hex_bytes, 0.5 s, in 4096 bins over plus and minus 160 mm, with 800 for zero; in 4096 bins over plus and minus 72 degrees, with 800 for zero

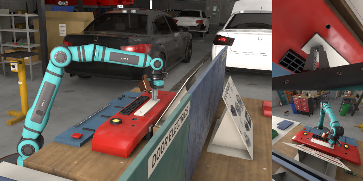R 125 534 1659, 0 100 0, 57 0 -82, 8. Camera 619, 1 28 96, 100 -2 0

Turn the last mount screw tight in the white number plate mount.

8077D67378027FB7F2CD6
